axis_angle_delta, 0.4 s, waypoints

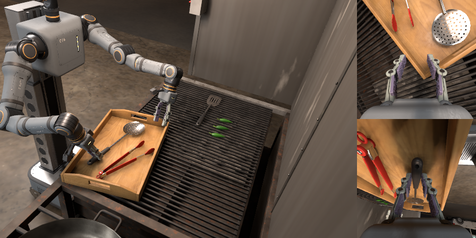R 519 -331 34, 17 40 -90, -98 11 -14, 24. L 671 -43 90, 0 -45 -89, -87 44 -22, 54. Camera 1083 -987 869, -26 76 -59, 91 40 11

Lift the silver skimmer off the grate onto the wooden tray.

right position: -0.2 -1.9 0.1; rotation: 0.02 0.00 1.00 10.7; gripper: 2.2
left position: 5.5 8.8 -0.2; rotation: 0.79 -0.62 0.00 21.1; gripper: 6.2
